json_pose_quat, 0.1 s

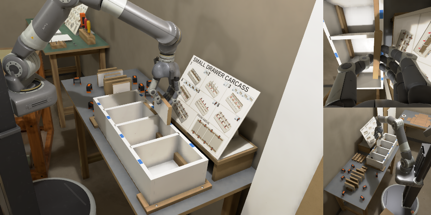R 430 -490 248, -2 1 -100, 92 -39 -2, 13, tips 0 -20 176, 30 16 178, 0 16 178, -30 16 178. Base. Camera -378 -1221 835, 64 58 -50, 69 -72 5
{"arm": {"position": [0.430, -0.490, 0.248], "rotation": [0.010, -0.833, -0.553, 0.003], "gripper": 0.013, "thumb": [0.000, -0.020, 0.176], "index": [0.030, 0.016, 0.178], "middle": [0.000, 0.016, 0.178], "ring": [-0.030, 0.016, 0.178]}, "base": [0.000, 0.000, 0.000]}

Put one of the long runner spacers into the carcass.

{"arm": {"position": [0.421, -0.517, 0.245], "rotation": [0.008, -0.808, -0.589, 0.007], "gripper": 0.001, "thumb": [0.000, -0.008, 0.171], "index": [0.030, 0.009, 0.175], "middle": [0.000, 0.009, 0.176], "ring": [-0.030, 0.008, 0.175]}}
